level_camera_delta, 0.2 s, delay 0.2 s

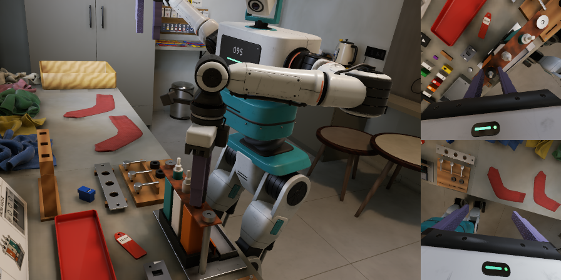R -201 168 1260, 0 100 0, -54 0 84, 128. L 18 404 638, 0 100 0, 21 0 98, 41. Base. Camera 1362, 4 40 92, 99 -10 0

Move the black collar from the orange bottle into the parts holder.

R500500500 L500500500500524500505 B500500500
